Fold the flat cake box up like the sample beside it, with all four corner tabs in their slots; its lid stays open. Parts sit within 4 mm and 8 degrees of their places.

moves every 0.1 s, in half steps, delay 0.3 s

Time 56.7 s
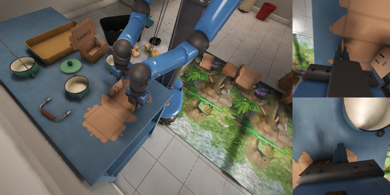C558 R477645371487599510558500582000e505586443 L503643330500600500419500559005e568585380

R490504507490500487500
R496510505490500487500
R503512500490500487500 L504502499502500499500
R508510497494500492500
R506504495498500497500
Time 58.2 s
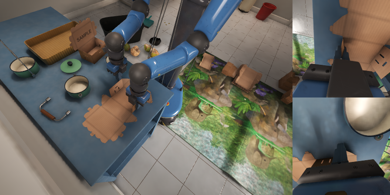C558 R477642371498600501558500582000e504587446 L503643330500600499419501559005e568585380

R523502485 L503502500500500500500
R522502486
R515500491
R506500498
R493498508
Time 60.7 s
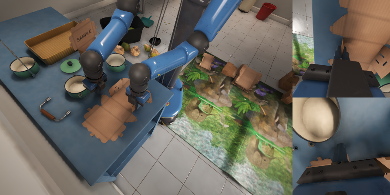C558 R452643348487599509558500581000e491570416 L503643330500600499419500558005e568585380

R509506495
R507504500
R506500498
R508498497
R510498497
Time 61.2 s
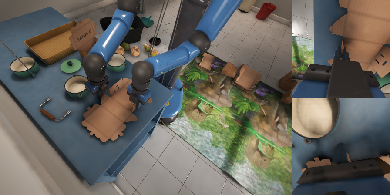C558 R454646346486599509558500581000e491569414 L503642330496600496419499558005e571586382

R510496497
R512496496
R509496495 L500502500501500502500
R508496497 L502504499503500498500
R509496495 L502504499505500496500
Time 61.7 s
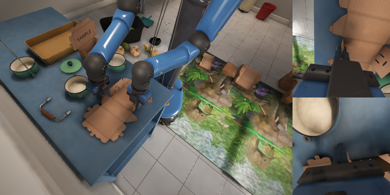C558 R455645346486599509558500581000e491568413 L503642330497600496419500558005e571586382

R511500494 L502504499503500498500
R511502494 L503504500503500498500
R510506497
R509508498 L503502500
R504508499
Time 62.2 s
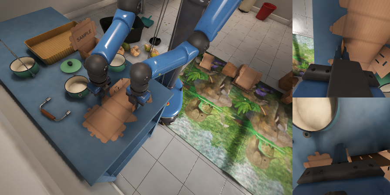C558 R458644344486599509558500582000e492568412 L503643330499600499419500558005e569585380

hold
R501504502
hold
hold
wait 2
R498500504499500498500
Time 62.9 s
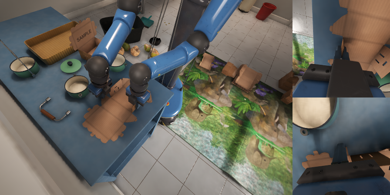C558 R458645344487599509558500582000e492567411 L503643330500600500419500558005e568585380

R495496506496500495500
R492498509493500490500 L503500500498500501500
R492502509490500487500 L503500500497500502500
R496508505491500485500 L503500500495500504500
R503510500491500485500 L503500500
R506506498494500492500
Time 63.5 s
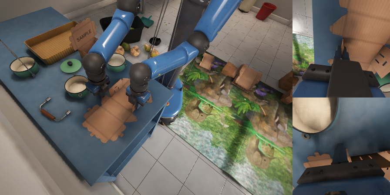C558 R457645345492600505558500582000e491569414 L503642330499600499419500558005e569585380

R508502497 L503500500500500503500
R508500497
R509496498
R509492498 L500502500
R509488498 L500502500502502499500
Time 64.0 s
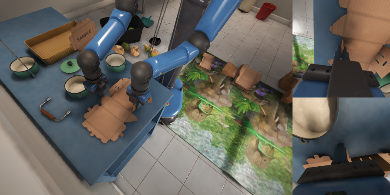C558 R456646345500600500558500581000e489570417 L503642330498600497418500558005e570586382

R508488497 L502504499
R509490495502500503500 L502504499503500498500
R514490492504500505500
R516492488505500506500 L503502500502500499500
R520494487505500506500
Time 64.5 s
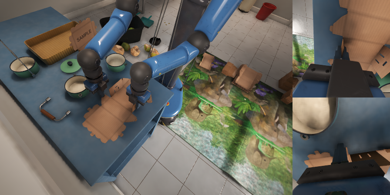C558 R458644344500600500558500582000e490571417 L503642330499600498419500558005e569585381

R521496489502500506500
R523500487
R523500487 L503502500
R519502488
R517504489
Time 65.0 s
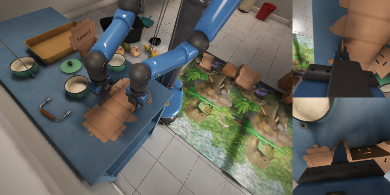C558 R462642341495600503558500582000e492569413 L503643330500600499419500558005e568585380

R511504494
hold
R489496511
R474490522500500500530
R465490530
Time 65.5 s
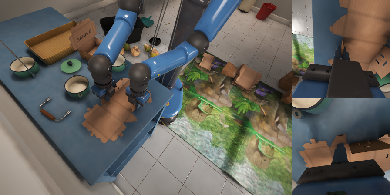C558 R466642338495600503558500582000e494567411 L503643330500600499419500558005e568585380

R464492528
R477496520
hold
hold
hold
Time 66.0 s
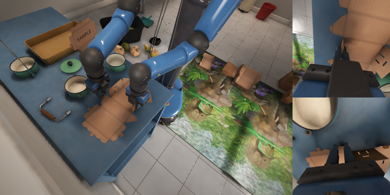C558 R457640344495600503558500582030e491571416 L503643330500600499419500558005e568585380

hold
hold
R496510505500500497470 L504500499498500501500
R491518512498502494500 L504500499497500502500
R493520510495502494500 L503498500496500505500
R498520507495500494500 L503498500495500506500
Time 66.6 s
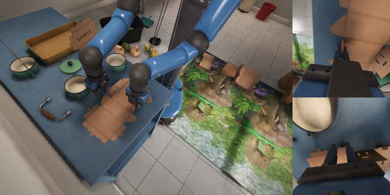C558 R457640344495600503558500582030e491570416 L503643330500600499419500558005e569585380

R504518502 L503498500494500505500
R506512498 L504498502495500504500
R509506495
R509504495
R508502497
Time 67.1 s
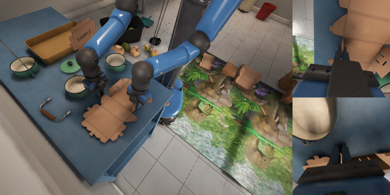C558 R456645346500600501558499581004e489571418 L503642330496600496419499558005e571586382

R506498498
R506498498 L500500500500500503500
R506498498
R507494500 L500502500
R509488498 L500502500502500499500
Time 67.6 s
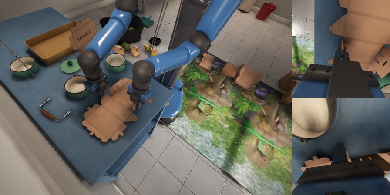C558 R457646345500600501558499581000e489571417 L503642330496600495419500558005e571586383

R510488497501500502500 L500504500503500498500
R514488495502500503500 L499504498506502498500
R515490491504500505500 L499504498506502498500
R519492488504500505500 L497504500505500496500
R523496487504500505500
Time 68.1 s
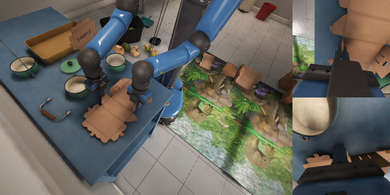C558 R457643345498600501558500581000e490571417 L504642330498600496418500558005e570585381

R523500487504500505500 L501502502
R523502487
R522500486
R520502487
R517504489
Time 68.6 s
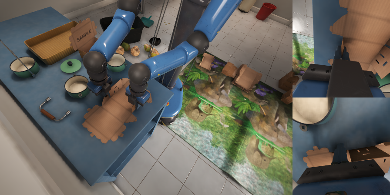C558 R462642341494600505558500581000e493568413 L503643330500600499418501558005e568585380

R512504496
R504502499
R490496510
R473490521500500500530
R464490528
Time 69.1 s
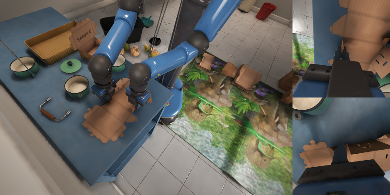C558 R466642339494600505558500581000e494567411 L503643330500600499418500558005e568585380

R463492531
R479496521
R495498506
hold
hold
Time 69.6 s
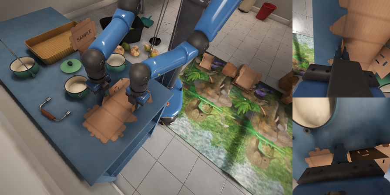C558 R458640345494600505558500581002e491571416 L503643330500600499419500558005e568585380

hold
hold
L503502500500500500525
hold
hold
hold
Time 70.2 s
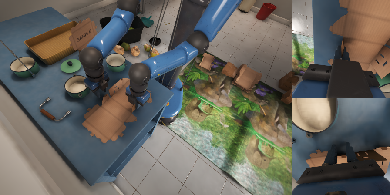C558 R457640345494600505558500581030e491570416 L503643330500600499419500558005e568585380

hold
hold
R504500502500496500500 L503496500
R506492505500484500500 L503472500
R509482508499470498500 L503448498501502502470
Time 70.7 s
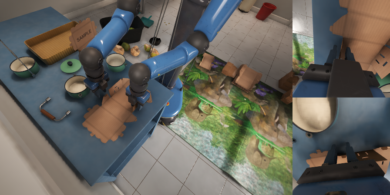C558 R457640345494600505558500581030e491570416 L503643330500600499419500558030e568585380

R512474509500458497500 L507436492500514500500
R513470510502450499500 L510438487500526497500
R514470512502446499500 L513464477501542494500
R515472509500446497500 L516492468501556492500
R516476508500448497500 L517506467501562492500
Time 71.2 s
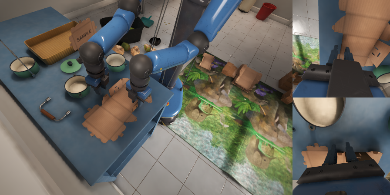C558 R459634347494600503531499595030e493573420 L504629329500600499425501566010e567584379

R519482508500448497500 L517508467502564493500
R525488506500448497500 L517508467502564493500
R528494506502448499500 L517510467501562492500
R528498504502448499500 L516516468500562493500
R530500502500448497500 L510526470500564493500
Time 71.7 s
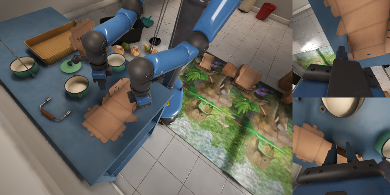C558 R464628349496600500481499598030e495576424 L507629320507600499473503596000e565582374

R531502504502448496500 L506536472501564492500
R531502504500448497500 L503542475501562492500
R527502502500454497500 L501540479501554494500
R524500502502462499500 L501534482500544497500
R518500501500472500500 L502524486500534497500
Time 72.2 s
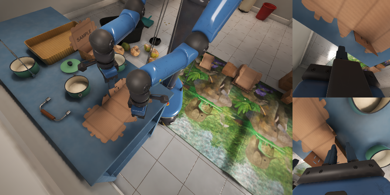C558 R471628350498600500436499577030e498578426 L509637311513599494532502595000e562580370

R511502501500482500500 L503518490500522497500
R508502501500490500500 L502510496499512498500
R506500501500494500500 L502504499500506500500
L503502500
hold
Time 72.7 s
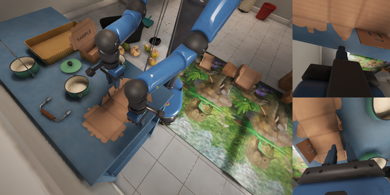C558 R475628350499600500419499559030e499579426 L509643308514599490558500582000e561578369

R503502500
hold
R503506500
R504524502
R504544502
R503554500 L504502502
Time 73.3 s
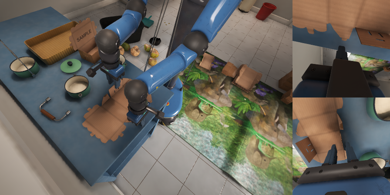C558 R475628350499600500419500558030e499579427 L509643308514599491558499581000e561578368

R503552500
R501540502
R503528500
R503514500
hold
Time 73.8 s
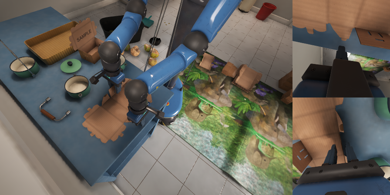C558 R475640351499600500419499558030e499579427 L509643308514599491558499581000e561579369

hold
R503500500500500500470
L503500500
hold
hold
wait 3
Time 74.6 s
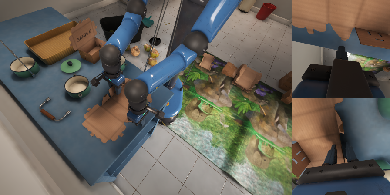C558 R475643351499600500419500558025e499579427 L509643308514599491558499581000e561578369

hold
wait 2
R503498500494500502500 L495508504
R503496500489500506500 L490514507
L490512507498502501500
L494506505
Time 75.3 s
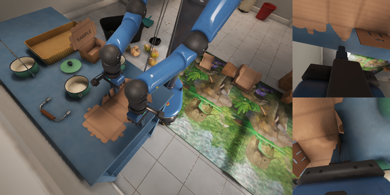C558 R475642351499600499419500558005e499579427 L509644308514599491558499581000e561578369

R503500500 L498502504500500500500
L500500503
L500500503
L500498503
L498496504
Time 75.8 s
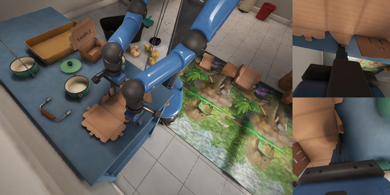C558 R475642351497600495419500558005e500581430 L506646310514599490559500581000e559578369

L498496504
R503502498502500499500 L496496505
R505504496503500498500 L495498506
R505504496502500496500 L493498508
R502504499505500496500 L495500506
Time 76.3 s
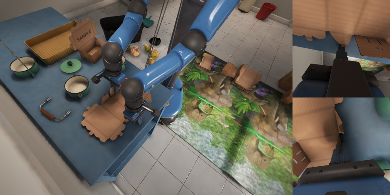C558 R475642351497600496419500558005e500581430 L506645310514598490559500581000e559578369

L495504506
L495506506
L498508504
L501508502
R503502500502500499500
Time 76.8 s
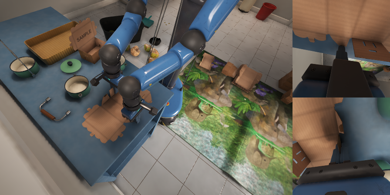C558 R475642351499600499419500558005e499579427 L503645312514599490559500581000e558577369

hold
hold
hold
hold
L506504501
L509500498502500503500
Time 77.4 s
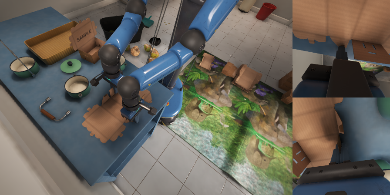C558 R475642351500600500419500559005e499579427 L503645312514599490559500581000e557577369

L512496496505500506500
R504500499498500501500 L512498493509500511500
R504500499495500504500 L514504492511500514500
R503498500494500505500 L511508494509500515500
R502496503494500505500 L504508499508500514500
R502498503492500503500 L500506503506500508500
